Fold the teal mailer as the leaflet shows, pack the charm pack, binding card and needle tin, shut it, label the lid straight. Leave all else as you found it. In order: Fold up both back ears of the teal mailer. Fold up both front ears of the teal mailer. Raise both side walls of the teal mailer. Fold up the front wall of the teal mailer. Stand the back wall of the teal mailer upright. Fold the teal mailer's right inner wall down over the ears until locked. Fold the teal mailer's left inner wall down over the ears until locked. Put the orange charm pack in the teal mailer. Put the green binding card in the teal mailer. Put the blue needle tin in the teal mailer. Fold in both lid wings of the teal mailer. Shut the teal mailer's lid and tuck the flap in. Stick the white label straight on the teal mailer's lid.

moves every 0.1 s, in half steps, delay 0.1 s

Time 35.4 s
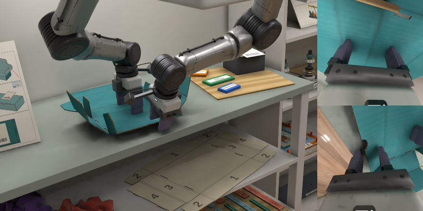C523 R492643567484594529454467583040e568585596 L470648604500600500551500414086e439568536

R483468537479500488500
R478482540477500487500
R473502533481500489500
R471516522484500492500
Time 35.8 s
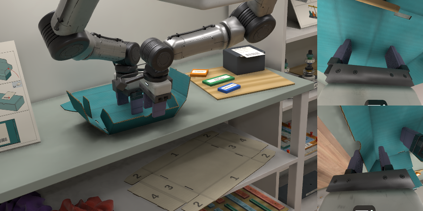C523 R488637573493599513453485587041e564580601 L470648604500600500551500414086e439568536

R477524502486500493500
R486526493487500494500
R493518493491500496500
hold
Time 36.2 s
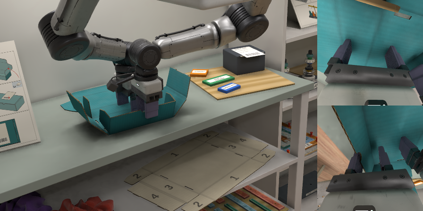C523 R484641573499600502452497588041e561581599 L470648604500600500551500414086e439568536

R499504502502500501492
hold
hold
R499504504500500500492
